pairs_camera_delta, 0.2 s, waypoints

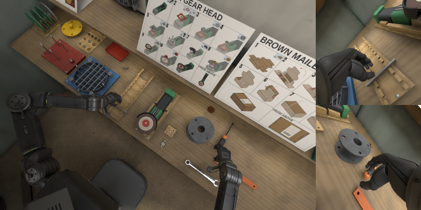R 307 258 891, -1 32 95, 23 -92 31, 40, tips 12 13 104, 20 66 105, 6 66 105, -8 34 55, -18 33 50. L -243 -10 1004, -1 34 94, -66 70 -26, 14, tips 13 -26 105, 20 -53 106, 5 -53 105, -8 -34 55, -18 -33 50. Base. Camera 1013, 2 -34 -94

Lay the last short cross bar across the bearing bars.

R: position x=+57 y=+51 z=+4 rotation rx=-1.0 ry=+3.5 rz=+9.4 grip=-1 index index_x=-1 index_y=+0 index_z=+0 middle middle_x=+0 middle_y=+0 middle_z=+0 ring ring_x=+0 ring_y=+0 ring_z=-1 little little_x=+0 little_y=+0 little_z=+0 | L: position x=+1 y=+9 z=+2 rotation rx=+0.0 ry=-2.2 rz=-5.9 grip=+1 thumb thumb_x=+0 thumb_y=+1 thumb_z=+0 index index_x=+0 index_y=-1 index_z=+0 middle middle_x=+0 middle_y=+0 middle_z=+0 ring ring_x=+0 ring_y=+0 ring_z=+0 little little_x=+1 little_y=+1 little_z=+1 | base forward=+0 left=+0 turn_left=+0.0
